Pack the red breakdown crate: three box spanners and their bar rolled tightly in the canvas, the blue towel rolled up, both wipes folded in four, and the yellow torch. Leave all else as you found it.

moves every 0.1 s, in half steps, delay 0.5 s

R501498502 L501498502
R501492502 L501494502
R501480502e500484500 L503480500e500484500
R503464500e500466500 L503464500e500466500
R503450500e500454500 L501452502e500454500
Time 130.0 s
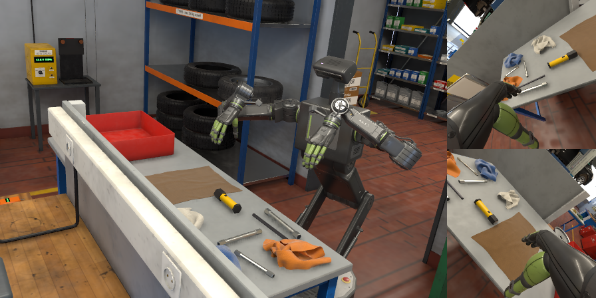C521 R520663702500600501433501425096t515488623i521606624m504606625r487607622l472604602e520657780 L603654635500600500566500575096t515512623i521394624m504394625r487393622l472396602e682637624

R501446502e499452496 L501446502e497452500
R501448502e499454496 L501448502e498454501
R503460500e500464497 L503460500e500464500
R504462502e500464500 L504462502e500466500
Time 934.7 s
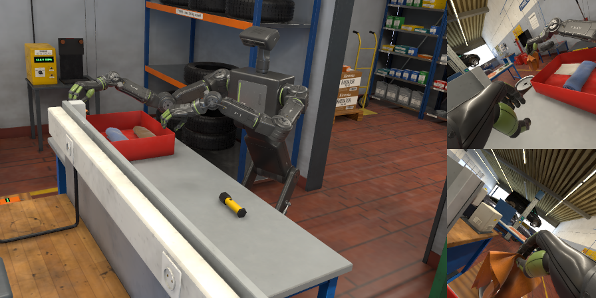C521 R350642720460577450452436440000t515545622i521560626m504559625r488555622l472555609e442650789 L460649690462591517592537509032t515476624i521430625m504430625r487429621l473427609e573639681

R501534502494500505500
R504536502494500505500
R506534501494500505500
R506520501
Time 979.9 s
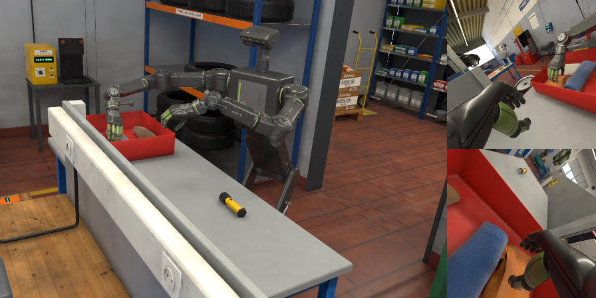C521 R387689743483598486553498415066t515507624i521588626m504589625r488589621l473590609e433629819 L460649690462591517592537509032t515476624i521430625m504430625r487429621l473427609e573639681

R506510501
R506510501
R504510502
R504510502
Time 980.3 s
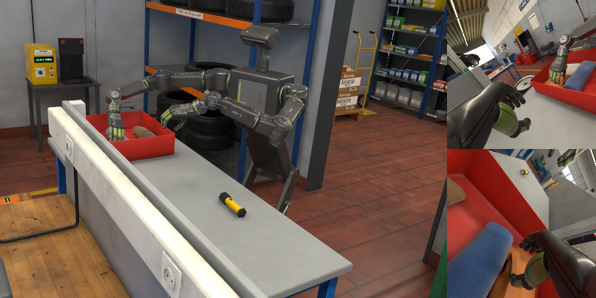C521 R389693744483597485555497416061t515510624i521585626m504587625r488586621l473588609e433630820 L460649690462591517592537509032t515476624i521430625m504430625r487429621l473427609e573639681

R504508502
R504508502
R504508502
R506510501
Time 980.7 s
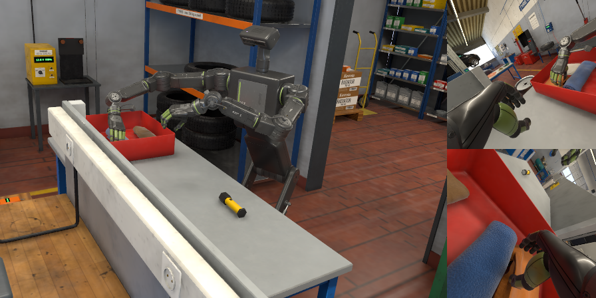C521 R389696744483597485556497417061t515509624i521585626m504585625r488586621l473588609e433631820 L460649690462591517592537509032t515476624i521430625m504430625r487429621l473427609e573639681

R506510501
R504508502
R503508500
R504508499
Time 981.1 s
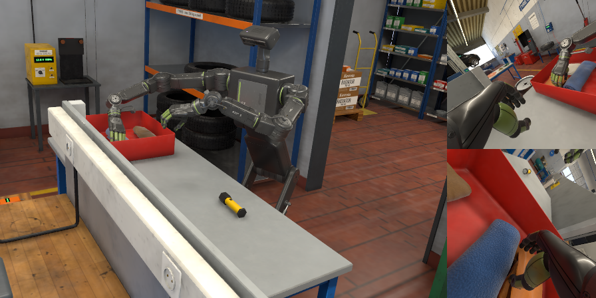C521 R389698744483597485555497417061t515509624i521585626m504585625r488586621l473588609e433633819 L460649690462591517592537509032t515476624i521430625m504430625r487429621l473427609e573639681

hold
R504502502
Ri500501500
hold
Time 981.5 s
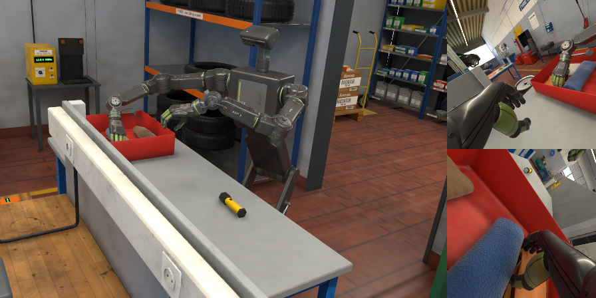C521 R390701744483597485556497417061t515509624i521585626m504585625r488586621l473588609e433634819 L460649690462591517592537509032t515476624i521430625m504430625r487429621l473427609e573639681

Rt501499500i500502500m500501500r500501500
R503502503i500502500
R501502504t501497500i501504500m500503500r500503500l500502500
Rm500502500r500502500
R501500504t501495500i501504500m500503500r500503500l500503499
R501500504t501495500i500503499
R499500506t501493500i500504499m500503500r500503500l500503499
